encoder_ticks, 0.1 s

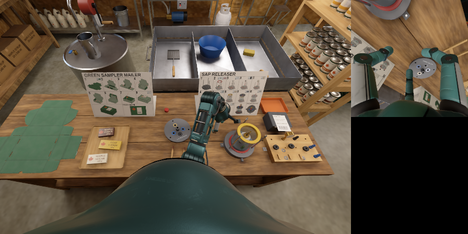R joints 18 23 96 -30 -90 -138, 497 -197 179, -1 -1 -100, -38 93 -1, 68, tips 0 -49 153, 34 20 153, -34 19 153. Torso joints 779. Base. Head 1 57. Camera 100 1 860, 54 1 -84, 3 -100 0
2255,2312,3138,1708,1018,472,68,0,-49,153,34,20,153,-34,19,153,779,0,0,2048,2065,2700

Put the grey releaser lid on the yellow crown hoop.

2177,2284,3120,1705,1053,504,50,0,-37,153,27,16,153,-27,16,153,779,0,0,2048,2065,2700
